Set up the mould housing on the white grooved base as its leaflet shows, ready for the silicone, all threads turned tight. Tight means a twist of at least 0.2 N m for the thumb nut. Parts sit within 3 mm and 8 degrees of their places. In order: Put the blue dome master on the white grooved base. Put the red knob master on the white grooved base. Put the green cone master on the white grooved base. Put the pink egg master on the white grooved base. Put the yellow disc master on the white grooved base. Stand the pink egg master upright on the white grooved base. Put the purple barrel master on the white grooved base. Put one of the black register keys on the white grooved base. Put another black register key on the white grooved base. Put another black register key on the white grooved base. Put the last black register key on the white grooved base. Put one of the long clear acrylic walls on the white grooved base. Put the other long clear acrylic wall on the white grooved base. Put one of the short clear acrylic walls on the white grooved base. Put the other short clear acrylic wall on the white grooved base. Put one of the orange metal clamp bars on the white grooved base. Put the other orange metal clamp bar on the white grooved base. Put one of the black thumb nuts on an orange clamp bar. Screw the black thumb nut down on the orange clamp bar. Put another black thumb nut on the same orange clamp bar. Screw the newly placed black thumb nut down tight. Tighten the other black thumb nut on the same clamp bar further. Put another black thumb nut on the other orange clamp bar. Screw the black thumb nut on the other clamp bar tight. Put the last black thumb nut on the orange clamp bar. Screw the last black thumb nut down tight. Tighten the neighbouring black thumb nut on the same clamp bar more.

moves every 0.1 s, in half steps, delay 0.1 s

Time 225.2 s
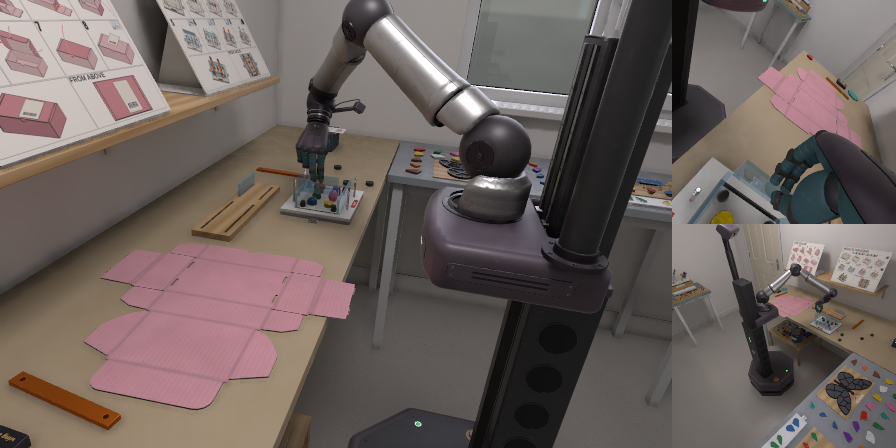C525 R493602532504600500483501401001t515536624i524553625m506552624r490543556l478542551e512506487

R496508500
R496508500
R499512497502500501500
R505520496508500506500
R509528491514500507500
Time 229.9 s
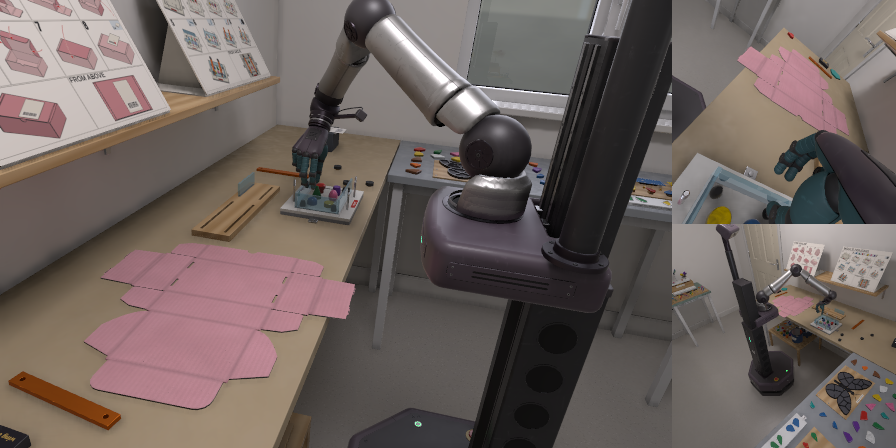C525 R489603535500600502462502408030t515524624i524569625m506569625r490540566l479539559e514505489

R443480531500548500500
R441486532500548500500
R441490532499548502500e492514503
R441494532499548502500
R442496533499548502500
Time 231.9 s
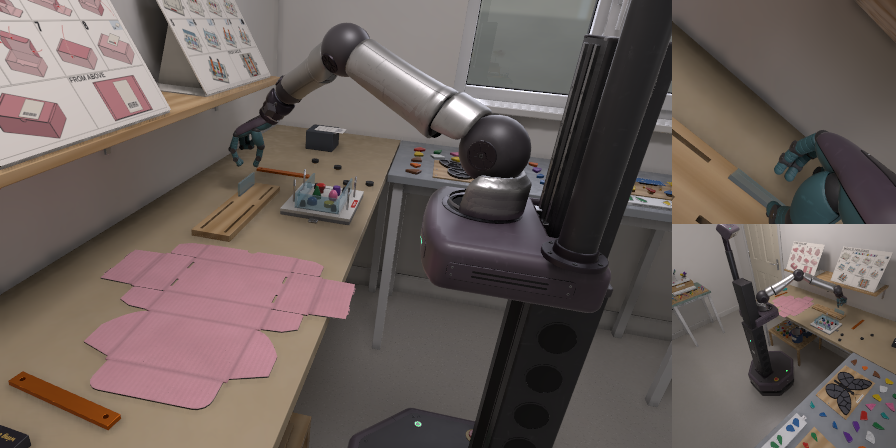C525 R442604563501600500401501516030t514524624i524569625m506569625r490540566l479539559e504519487

R496516503
hold
R501500498502502501500
hold
hold
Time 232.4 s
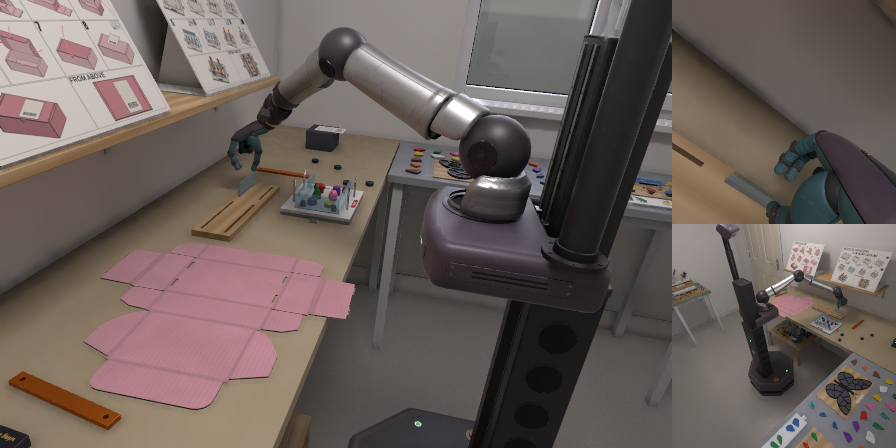C525 R441607563501600500403501523030t514524624i524569625m506569625r490540566l479539559e503521487

hold
R503512499t500504500i500495500m501496500
R503524499
R503538499t500504500i500495500m500496500
R501542498t500504500i500495500m500496500
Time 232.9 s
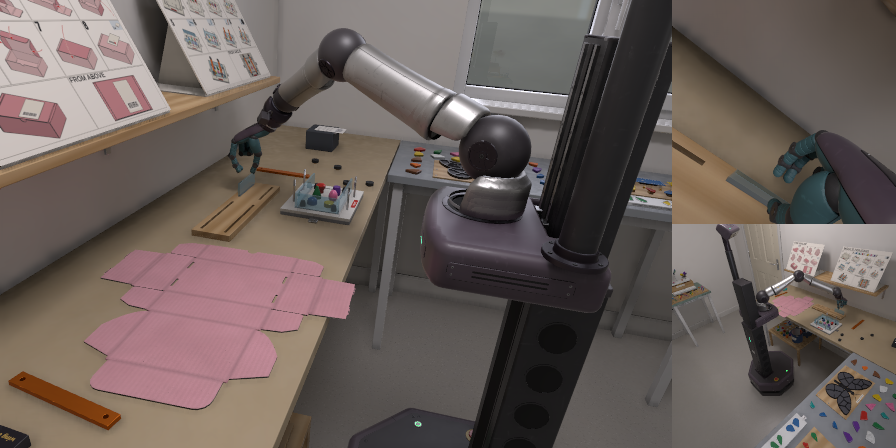C525 R441609563500600500403500523023t515527624i524565625m507566625r490540566l479539559e502521487

R501538498i500495500m500496500
R501528498t500503500i500495500m500496500
R503518499t500503500i500495500m500496500
R503510499t500504500i500495500m500496500
Rt500504500i500494500m500495500
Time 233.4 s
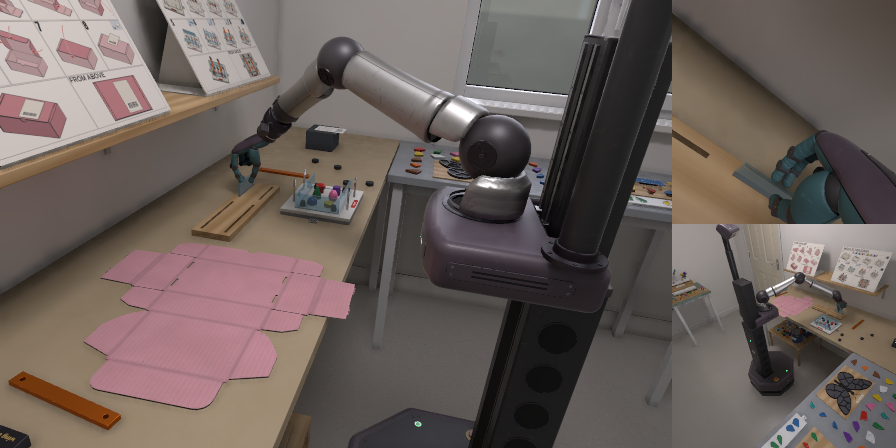C525 R441616563501600500403500523012t515532624i524557626m506560625r490540566l479539559e502525489

Rt500504500i500494500m500495500
Rt500504500m500495500
Rt500499500i499499499m500495500
Rt500503499i499496498m500499499
Rt501510497i498493498m499498498r500501499l500500499
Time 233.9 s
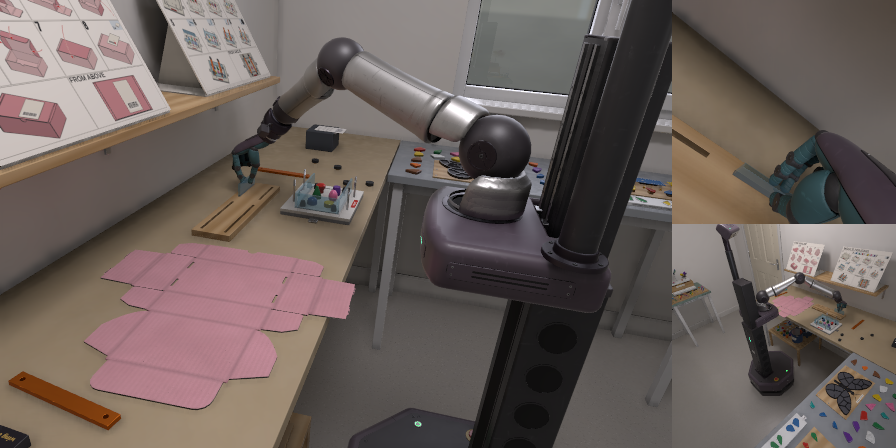C525 R441617563500600500403500523004t515534625i524553626m507553625r490540566l479539559e502526489

R501488498t502517494i498491497m499496497r500500497l500500497
R501470498t502518494i497490496m499494497l501500497e497490489
R503448499500508500500i497489496r500500497
R507430499500520500500r500500497l501501498
R516422499500534500500r500500497l500500498
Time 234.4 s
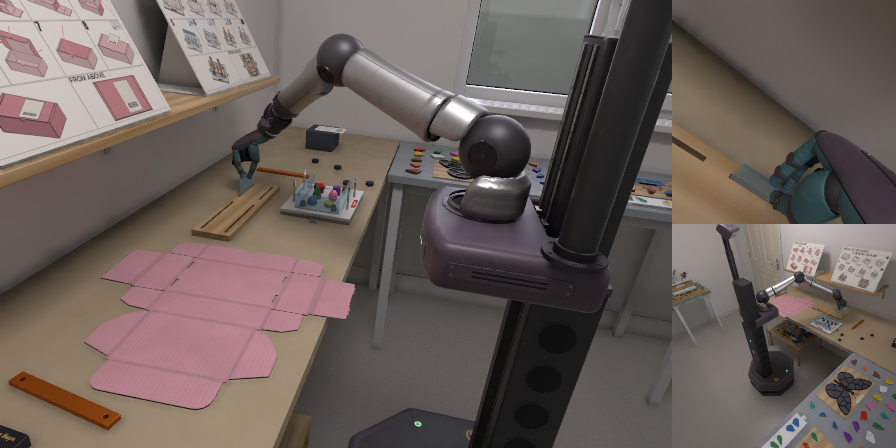C525 R441610563500600500404500527001t515537624i524552626m505553625r490540562l479539556e502522486

R528420503500544500500r500500497l500500498
R542428506500548500500m500493497r500500497l500500498
R557438512500550500500
R568450513500550500500r500501498l500501498e494458450
R576462514500552500500
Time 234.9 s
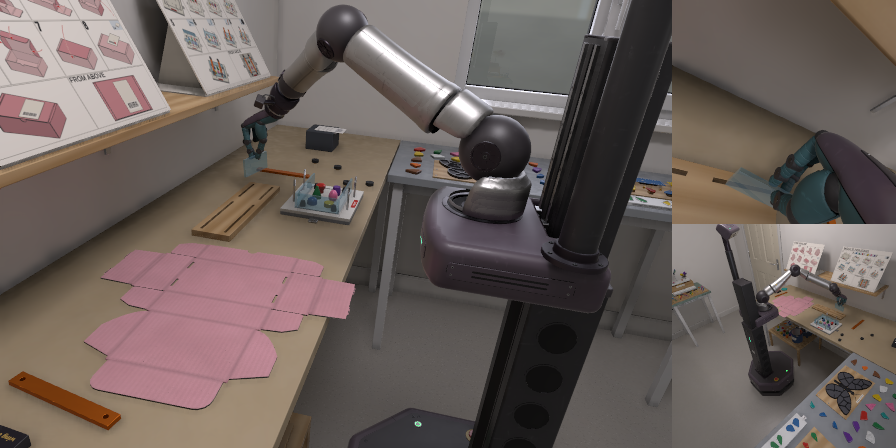C525 R448597565500600500416500554001t515536624i524551626m506553625r491540558l479540553e501511478

R580472515500552500500
R584480516500552500500r499501499l500501499
R585488515501550498500
R587492516501550498500
R585496515501550498500t502517494r500502499
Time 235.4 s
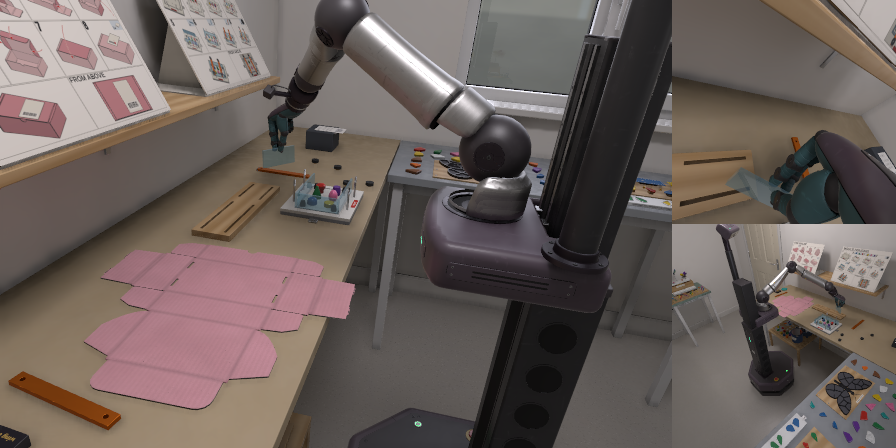C525 R466592569500600500444500583001t515536624i524551626m506553625r490541557l478541551e500505469

R586496517500550500500e480514474
R586498517500550500500
R586496517500550500500
R587496516501552498500
R587498516501552498500
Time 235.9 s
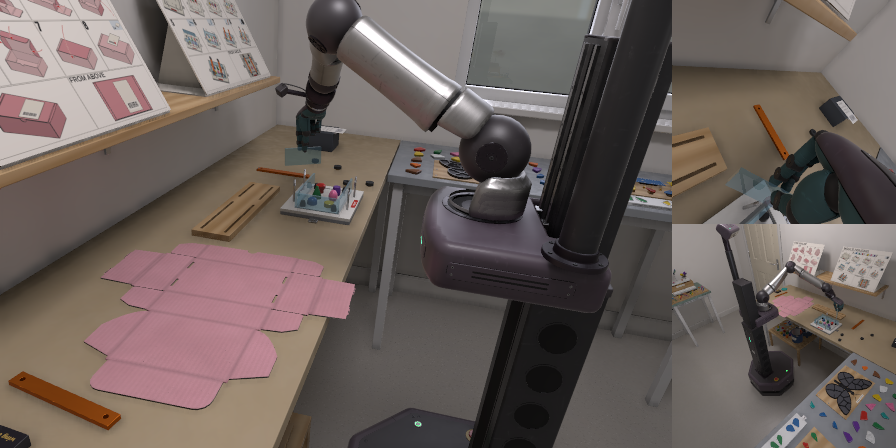C525 R484592572500600500478500597001t514536624i524551626m506553625r490543556l478541551e496508464

R585502515501550498500
R582506515500548500500
R572514513500544500500e476552503
R560522511500540500500
R543530509501532498500
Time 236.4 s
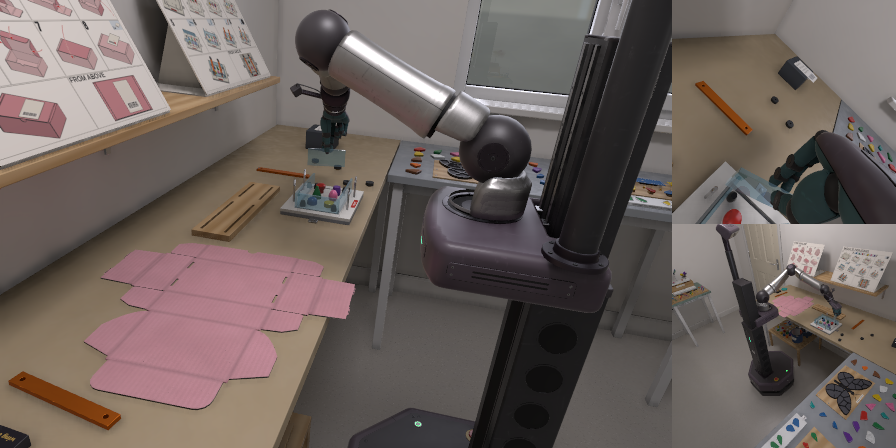C525 R500594575500600500511500599001t514536624i524551626m506553625r490543556l478541551e492517464

R525534504500522500500
R512528502500514500500
R507516499
hold
hold
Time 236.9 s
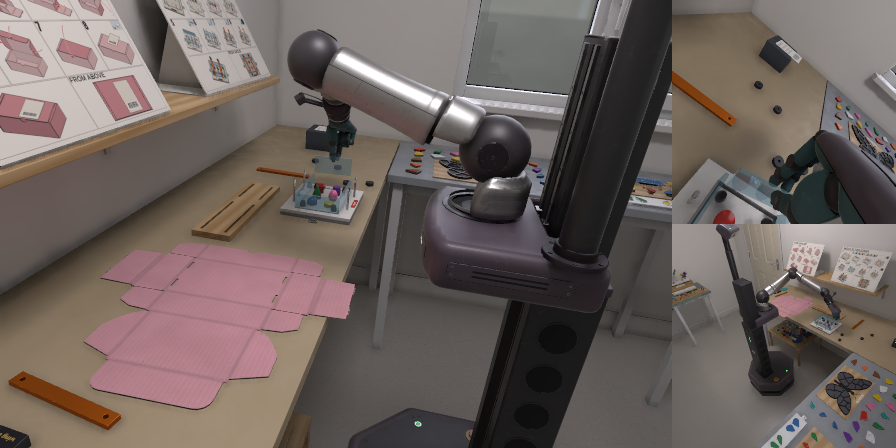C525 R503599576500600500522500598001t514536624i524551626m506553625r490543556l478541551e490523464

hold
R502500501508512497500
R501502503516522499500
R502506501516520504500
R503508499512512511500
R505512498
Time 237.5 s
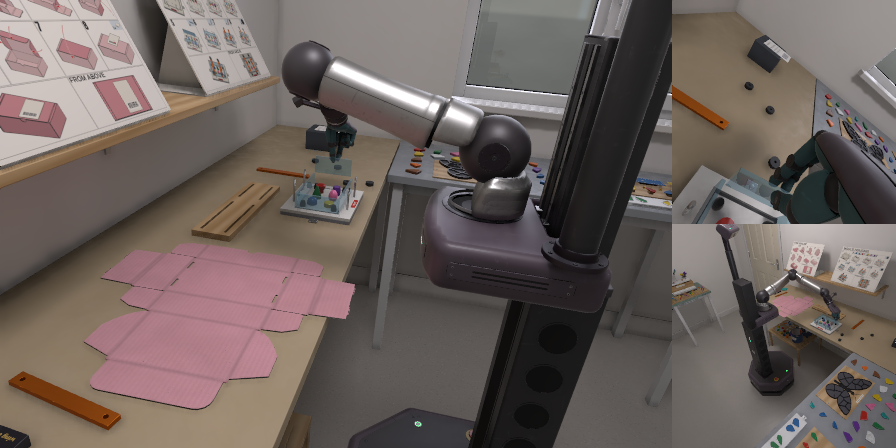C525 R503600577500600506530494595001t514536624i524551626m506553625r490543556l478541551e487528461

R504514500
R505512498
R508508497
R506508497
R503512499498500499500
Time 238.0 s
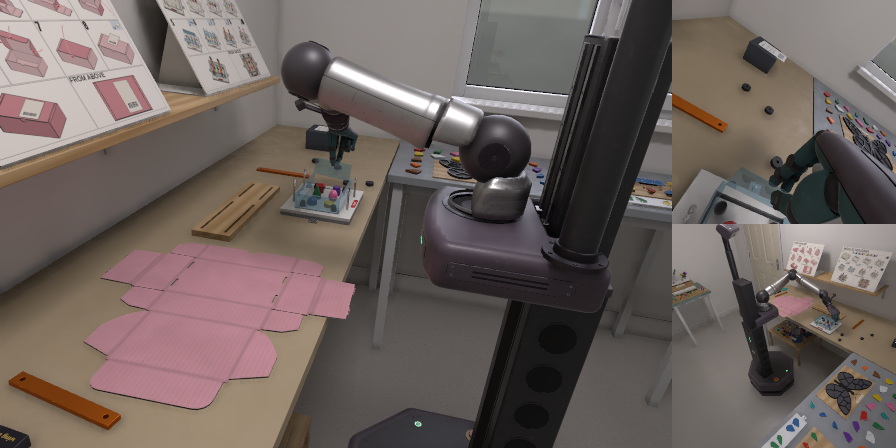C525 R504602577496600509532493594001t514536624i524551626m506554625r490543556l478541551e487527462

R498522504493500496500
R495530506486500493500
R498536508478500495500
R499538511470500500500e517520558
R504538513466500505500e527510570
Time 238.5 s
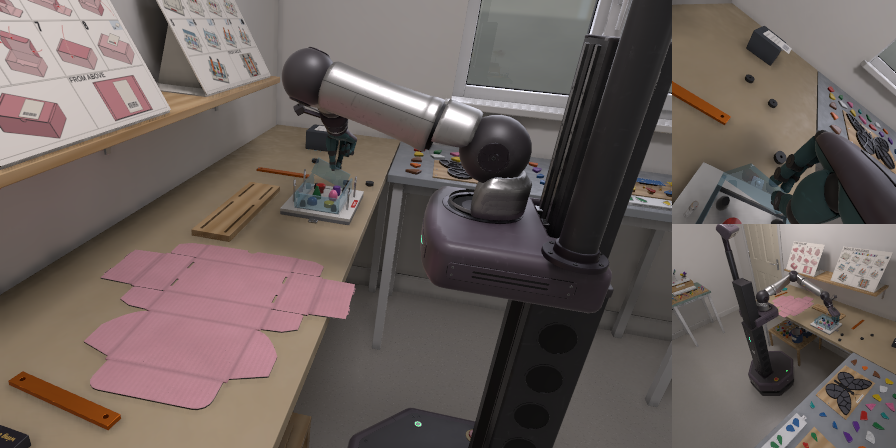C525 R503607577499600502532498595001t514537624i524551626m506553625r490543556l478541551e488530465

R505542512465500507500e530510572
R503542506472500506500e523514555
R501538498
R501526498
R504524497497500501500
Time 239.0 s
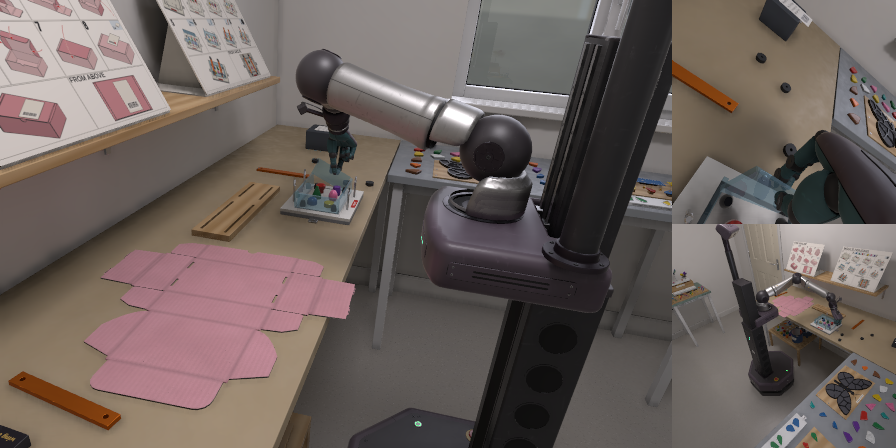C525 R504611580496598483532518593000t510538623i524550626m506556626r490543556l478541551e493532478

R503524499500500500500
R503522499503500499500
R501522494513500497500
R501522485521500495500
R500520478528500494500
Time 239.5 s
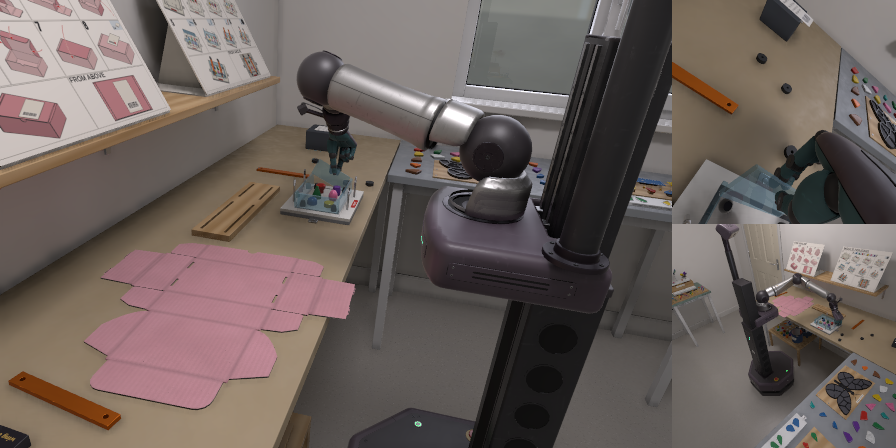C525 R504611581496599485532516593000t510539623i524551626m506557626r490543556l478541551e493532478

R499522472529500492500
R500524470528500494500
R499528472523500494500
R500528478
R500530482506500497500
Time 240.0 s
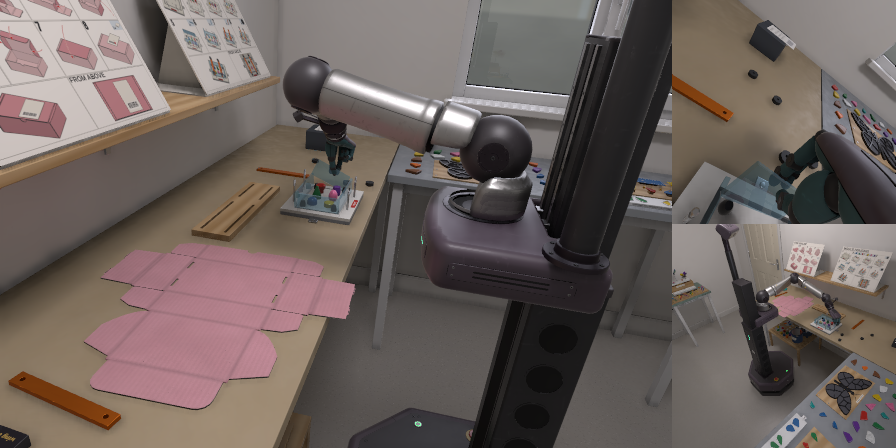C525 R503611579500600506532494595000t510540622i525553627m507559627r490543556l478541551e486535464

hold
R502532488
hold
hold
R501526489
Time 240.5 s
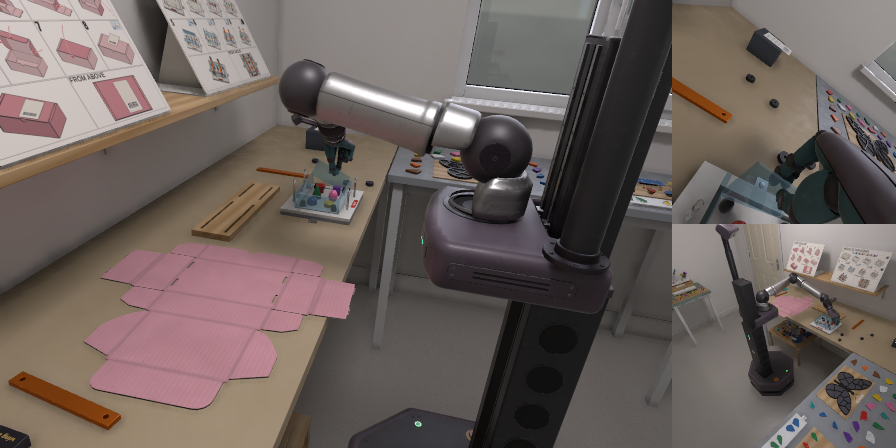C525 R503611578501600509532492594000t510541622i525553627m507559627r490543556l478541551e486535463

R503518490
R503506490
R502490492
R501474494
R500458496e499486488
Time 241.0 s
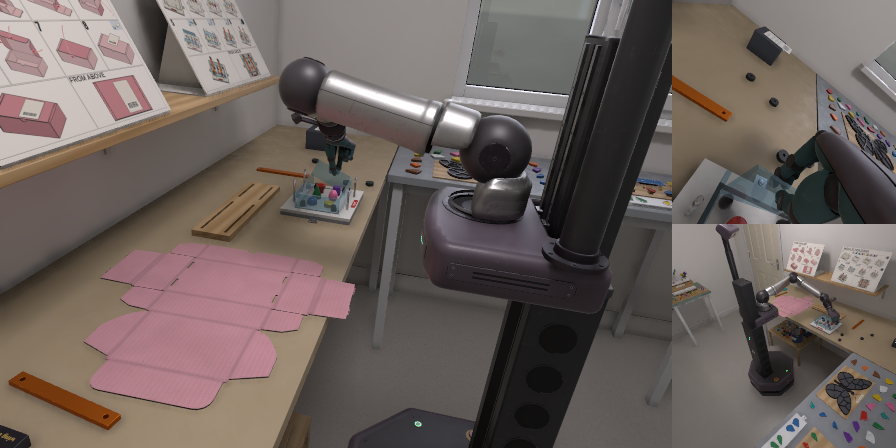C525 R503610577501600507532493595000t510538623i524550626m506557627r490543556l478541551e486534463

R500446500i498493497m499491495
R503446499
R503458499
R503470499t504516494m500493496
hold
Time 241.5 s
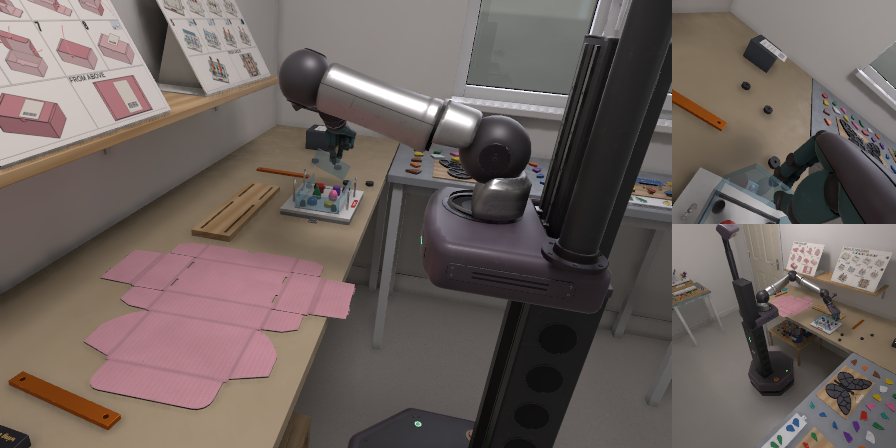C525 R503601577501600507532493595000t511538623i524551626m506556626r490543556l478541551e486530461

R501492498
hold
hold
hold
hold
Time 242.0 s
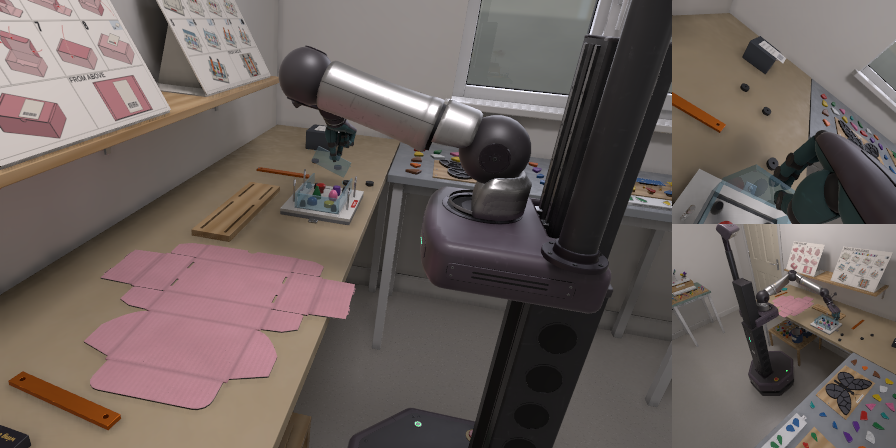C525 R503599577501600507532493595000t511539623i524551626m507557626r490543556l478541551e487529461

hold
R503500499
hold
Rt503516494m499492497
hold
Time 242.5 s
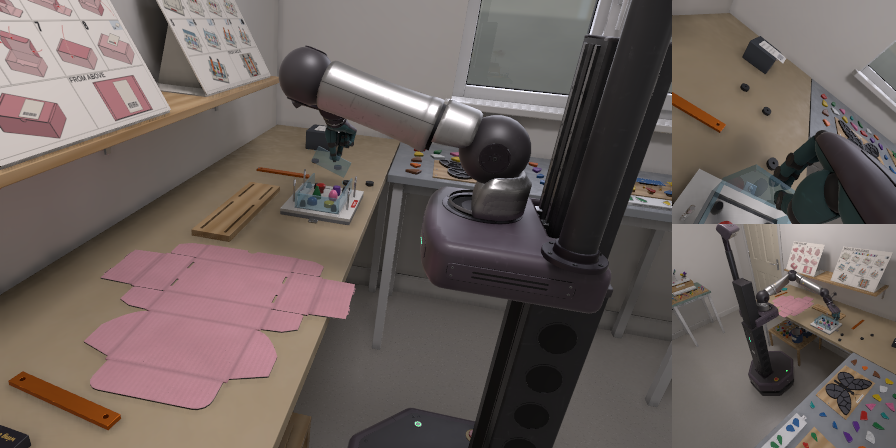C525 R503599577501600507532493595000t511539623i524551626m507557626r490543556l478541551e487529461

hold
hold
hold
hold
R503500499502502501500
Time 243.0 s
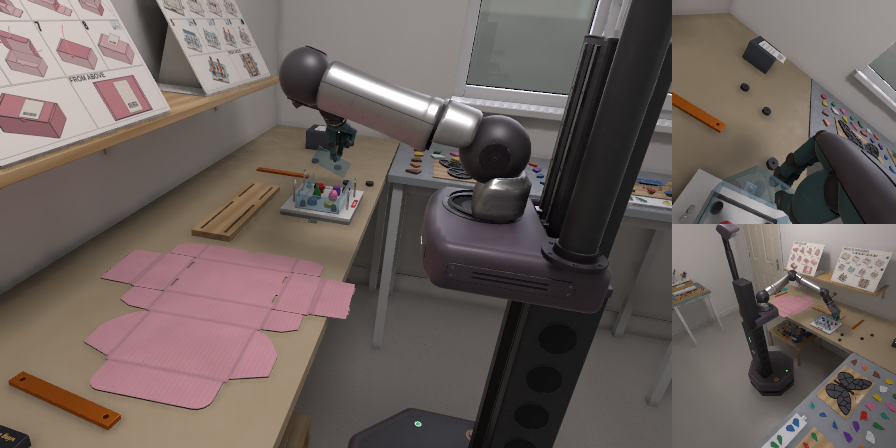C525 R503600577501600507532493595000t510539623i524551626m506557626r490543556l478541551e487529461

R501504498504504505500
R502508496508506506500
R502514496
R504514497505504503500
R505512498
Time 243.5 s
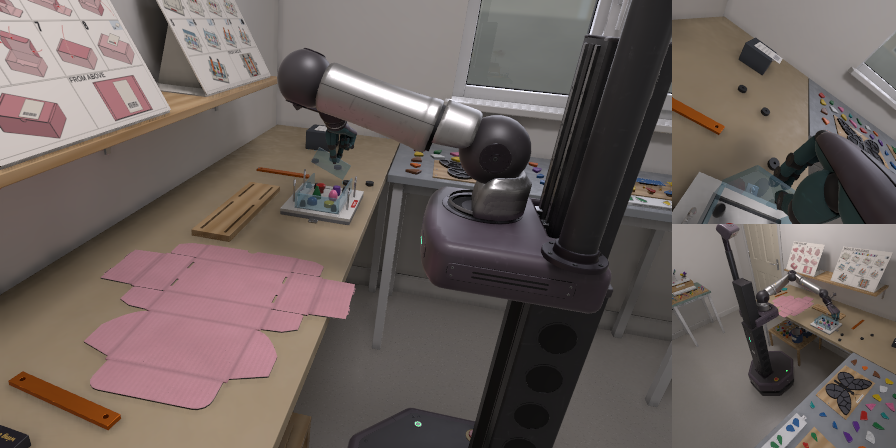C525 R503602577499599511535490593000t510539623i524551626m506557626r490543556l478541551e486531460

R508508497
R505508498500500500500
R503512499498500499500
R498520504493500496500
R495528504486500493500t503516494
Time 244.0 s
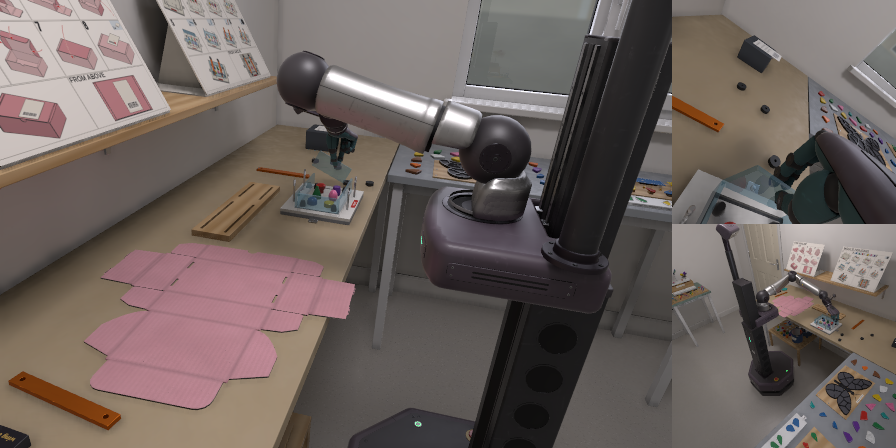C525 R504604577499599511535490593000t510539623i524551626m506557627r490543556l478541551e486531460

R497534510477498497500
R501536512470498500500
R506534514467500508500
R506530514467500508500e530500572
R504526509475500505500t503515494i498494497e523506552
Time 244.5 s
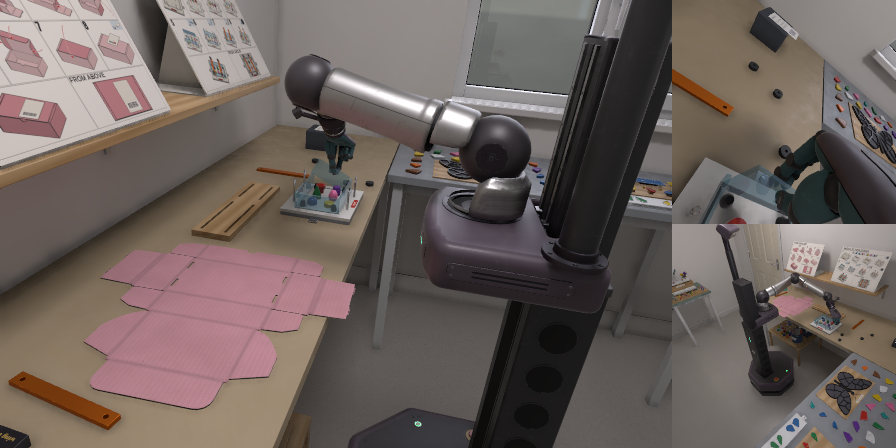C525 R503610579499600491535509593000t510540623i524550626m506558627r490543556l478541551e490533472

R505526503e511514531
R504524500
R507520499
R507518499500502500500t507511497i497490497m499487494
R504512500504500500500
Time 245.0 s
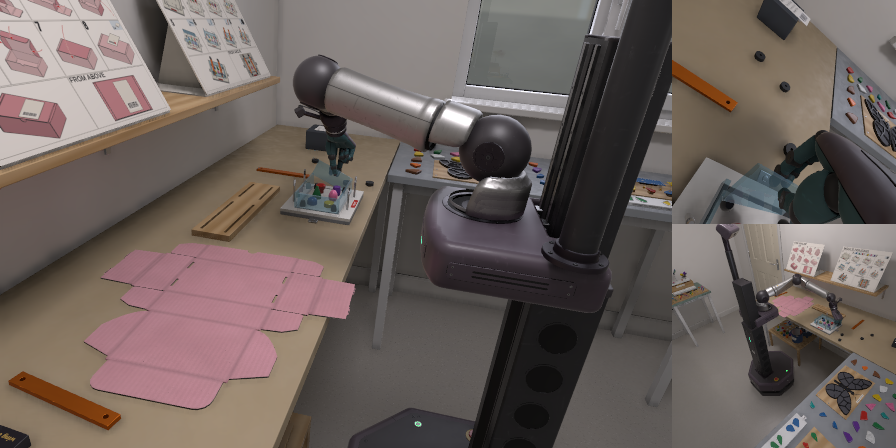C525 R504612581498599485534515593000t508542621i525552626m507560627r490543556l478541551e492534476

R503512495513500497500
R502514488521500495500t509512497i496487495
R499516479528502494500
R499518475531502493500
R498520474528500494500t508512496i496489495
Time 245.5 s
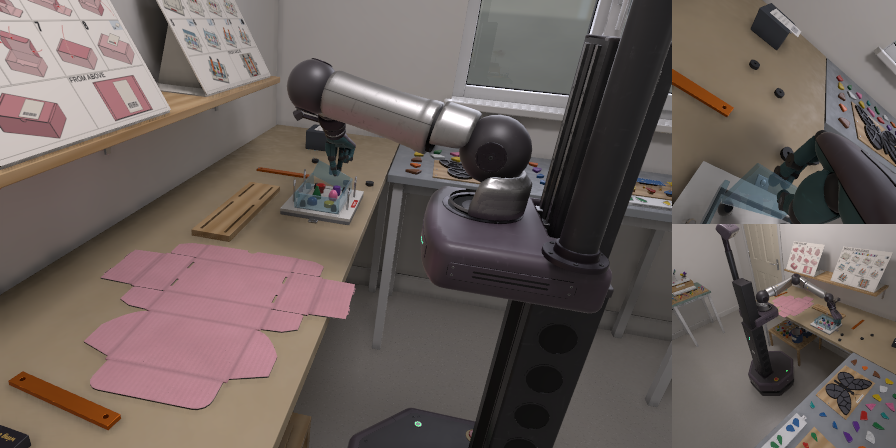C525 R504612580501600499535501594000t508541622i525552626m507559627r490543556l478541551e488536469

R499522477525500495500
R498524481
R503524486510500498500
hold
hold
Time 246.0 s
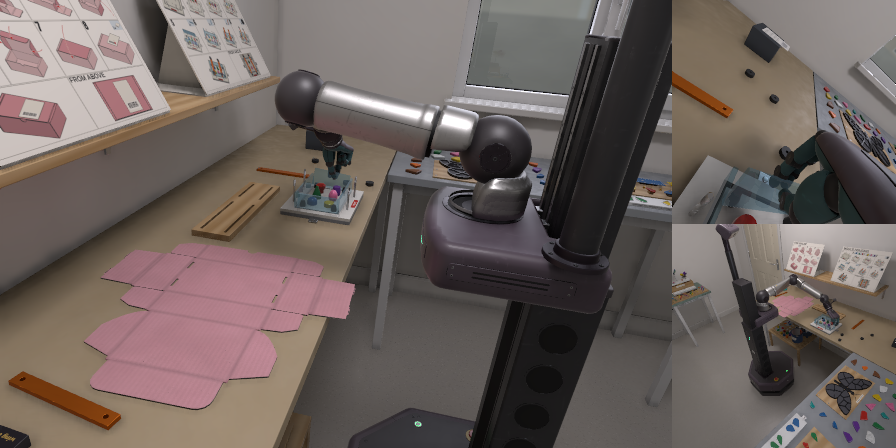C525 R503614577504599510534490593000t507542621i524551625m507558627r490543556l478541551e485540461

hold
hold
R505502498
R505496498
R505482498e498500495
R503468499e499492493
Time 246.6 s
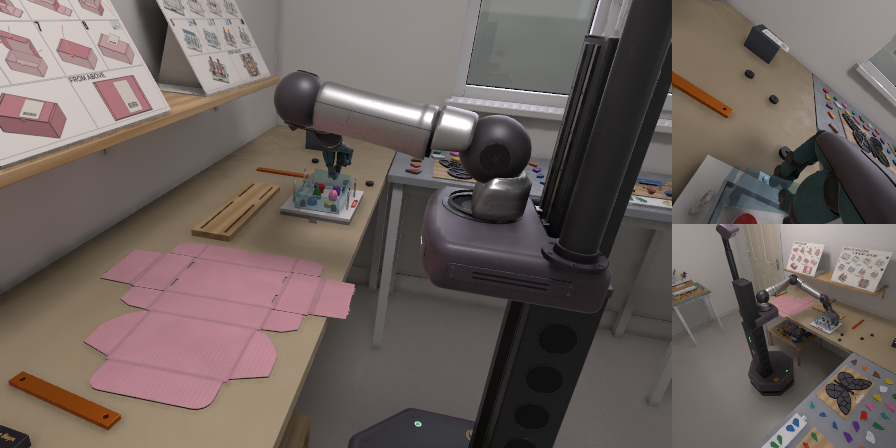C525 R503614577504599510534489593000t507542621i524551625m507558627r490543556l478541551e485539461

R500454500m499490495e500482491
R500444500
R503444499
R503448499
R503460499
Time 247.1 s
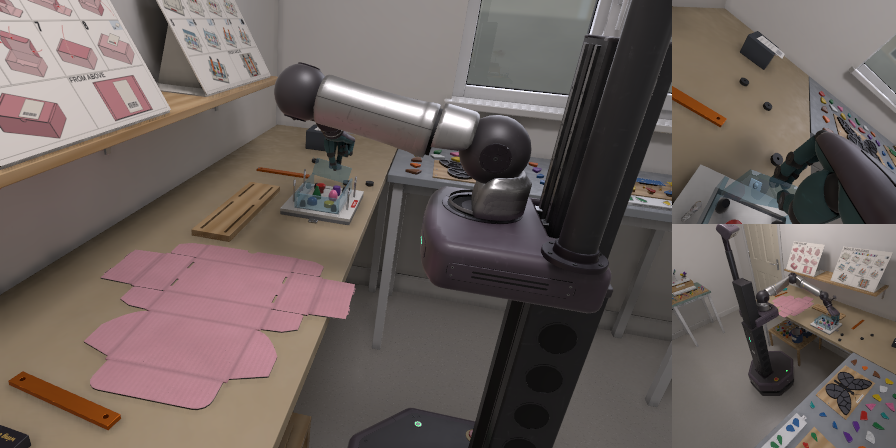C525 R503604577503599510534489593000t508540622i524550625m507557627r490543556l478541551e485534459

R503472499
R503484499
Rt507513496i498492497m499491496
R501496498
hold
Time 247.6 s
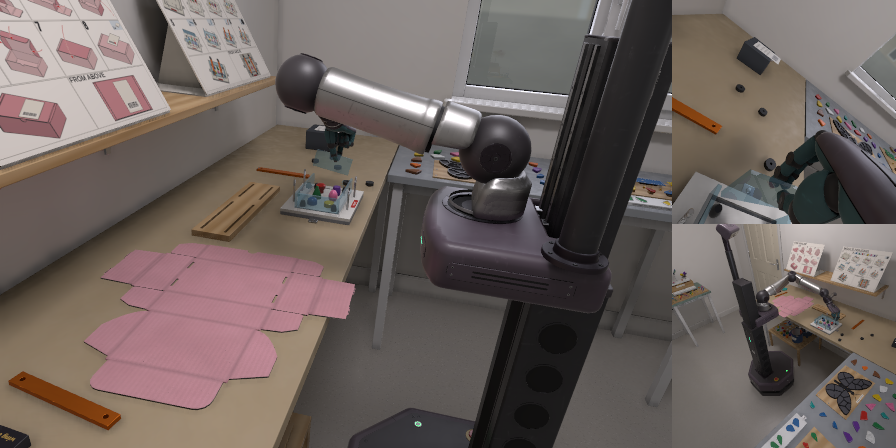C525 R503600577503599510534489593000t508540622i524550625m507557627r490543556l478541551e485532459

hold
hold
hold
Rt506514496
hold
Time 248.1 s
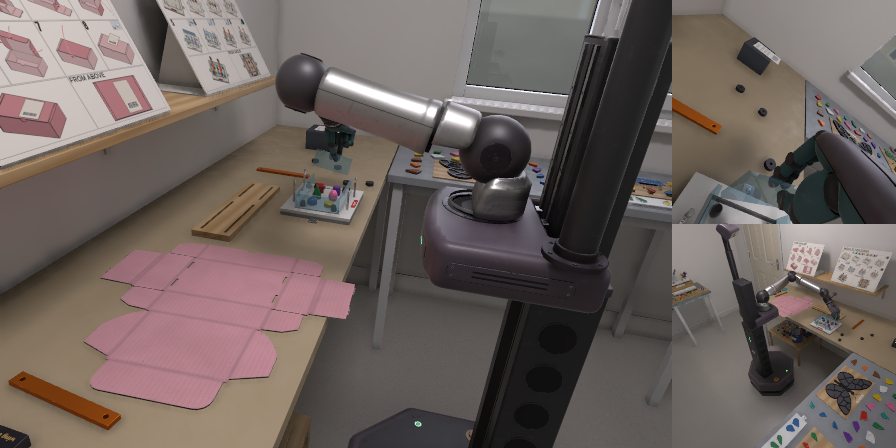C525 R503599577503599510534489593000t508540622i525550625m507558627r490543556l478541551e485532459

hold
hold
hold
hold
hold
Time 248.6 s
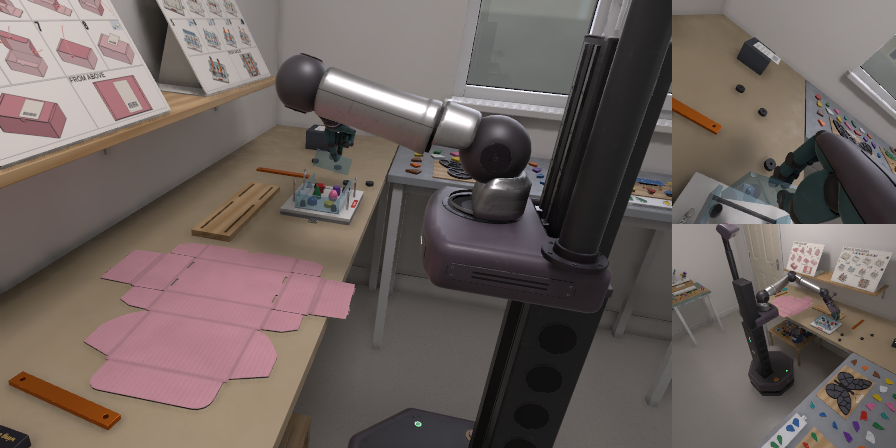C525 R503599577503599510534489593000t508541623i525550625m507558627r490543556l478541551e485532459

hold
hold
hold
hold
hold
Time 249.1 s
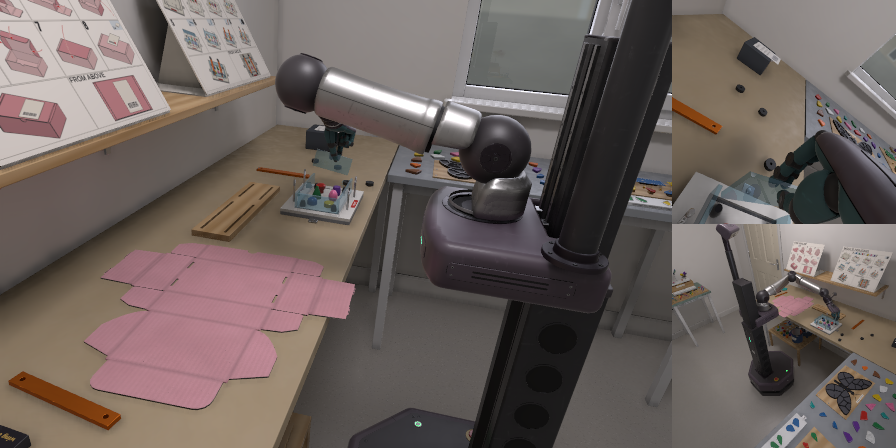C525 R503599577503599510534489593000t508541623i525550625m507558627r490543556l478541551e485532459

Rt506514494m499491496
hold
hold
hold
hold
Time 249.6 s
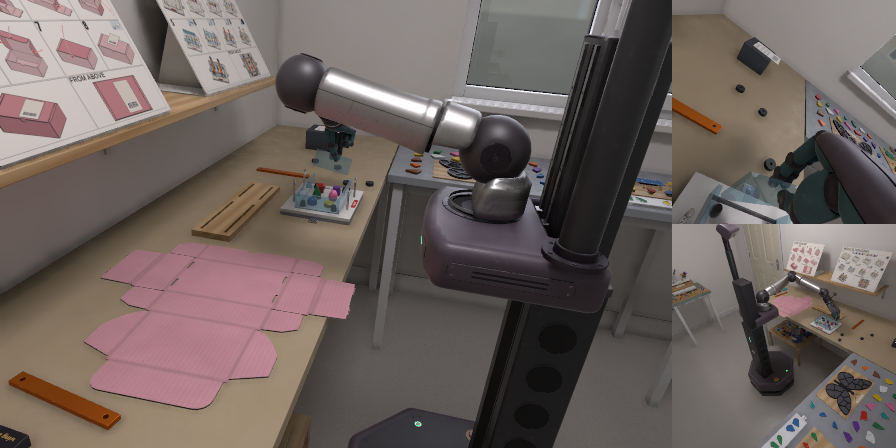C525 R503599577503599510534489593000t508541622i525550625m507558627r490543556l478541551e485532459

hold
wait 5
R501500498501504498500
R501500498503508495500
R499502497507514490500
R497502496510520485500
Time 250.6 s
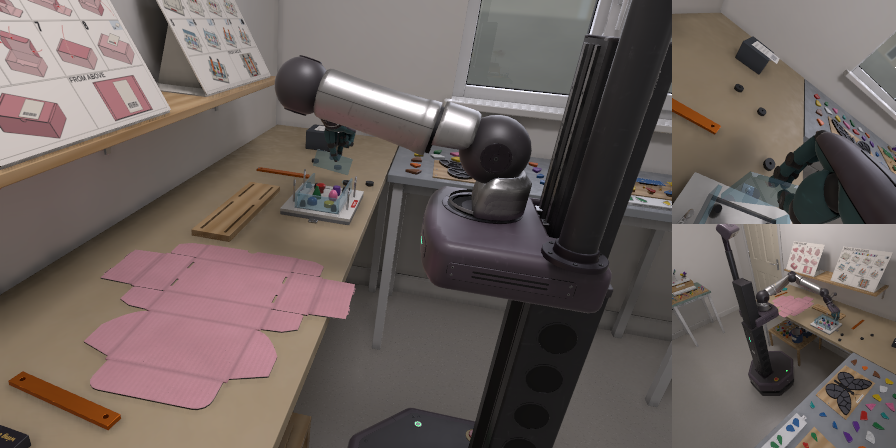C525 R503600577505599511536488593000t508541622i525550625m507558627r490543556l478541551e485534458

R497504496513526480500
R497506496514528478500
R497506496514528478500
R497504496513526480500
R500504496511522483500
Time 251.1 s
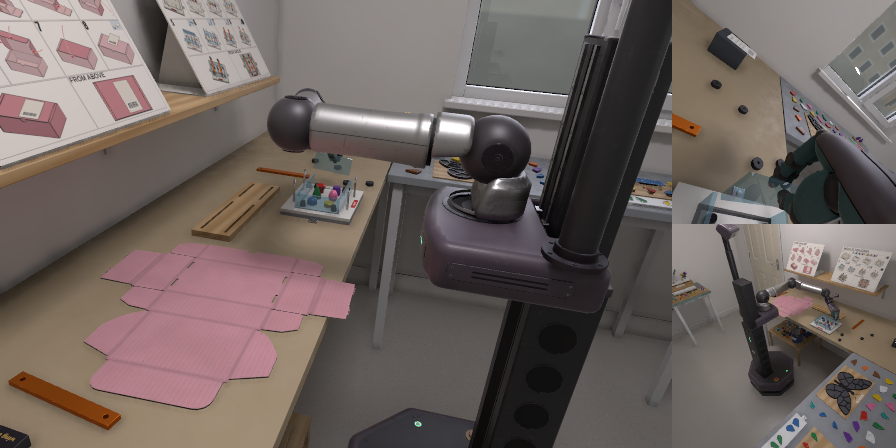C525 R503601576522596517550474583000t508541622i525550625m507558627r490543556l478541551e482554455

R499502497508516488500
R501502498504508493500
hold
hold
R503498499500500500500t505514495i497493497
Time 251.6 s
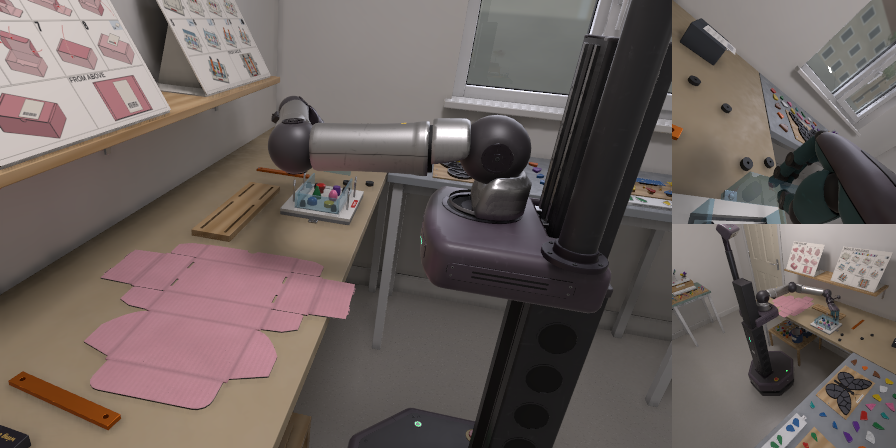C525 R503601576530593519555467577000t508541622i525550625m507558627r490543556l478541551e483560455

hold
hold
hold
R503504499503504504500
R503508499505506507500
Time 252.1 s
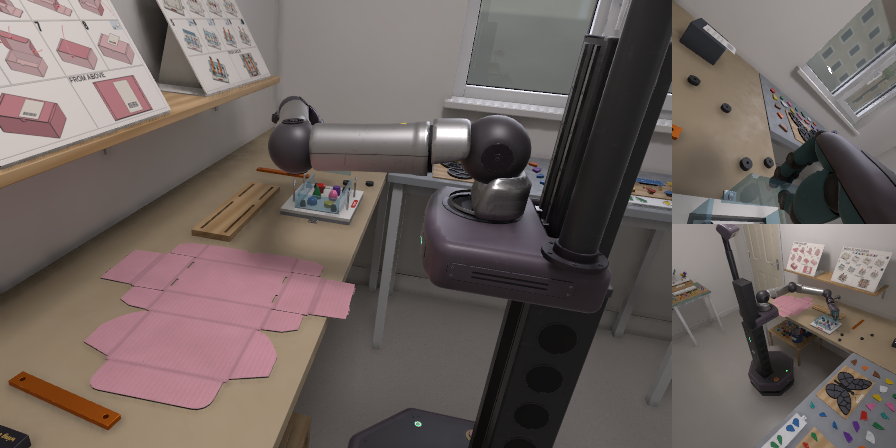C525 R503601576530593519555467577000t507541622i524550625m507558627r490543556l478541551e483560455

R503514499505506507500e503520499
R503516499
R505512498
R505508498
R505508498
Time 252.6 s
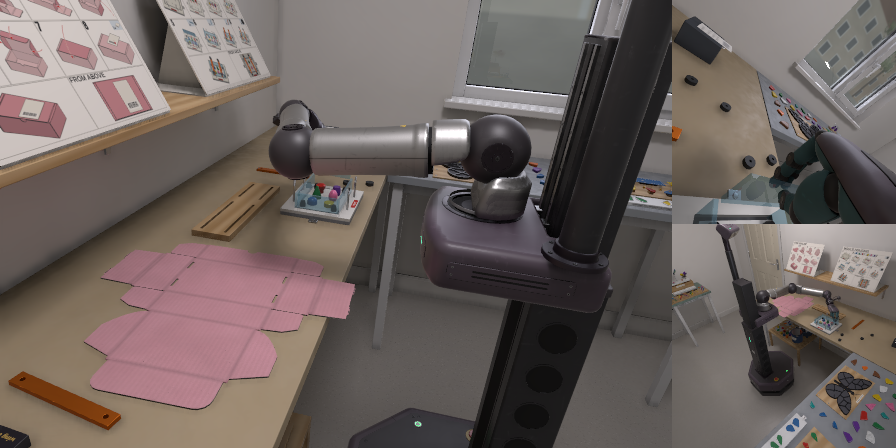C525 R503604576528594521558467574000t507541622i524550625m507558627r490543556l478541551e483563455

R503512499499500497500
R499520502494500495500
R497524505488500492500
R498520504488500494500t506515495i499494498m499492496
hold
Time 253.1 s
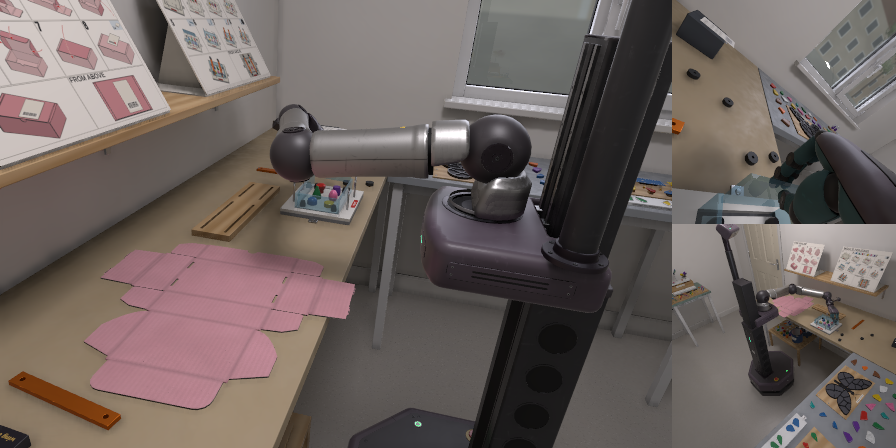C525 R503607576530594518557467575000t507541622i524550625m507558627r490543556l478541551e484564456

hold
R501498498
hold
hold
R503510504489502503500
R503522506477506506500
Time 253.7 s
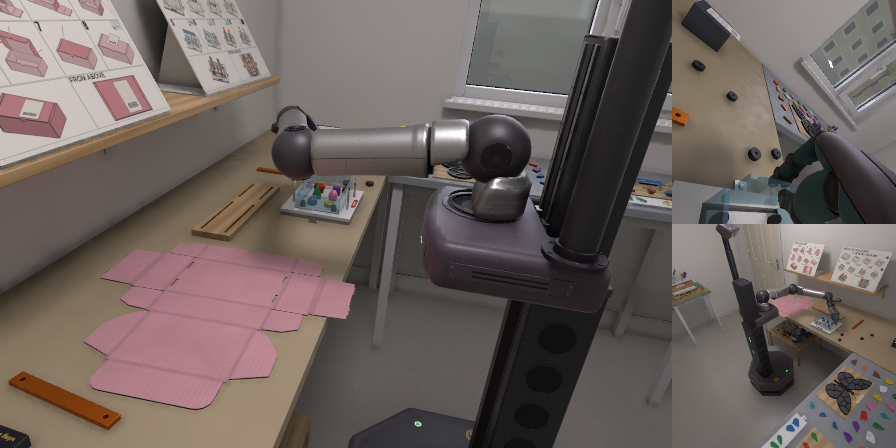C525 R503609577532594515557469576000t507542622i525550626m508559627r490543556l478541551e484564458

R506530510467506508500
R507530513466504509500
R504522509476500508500
R504514505487500504500
R503508504
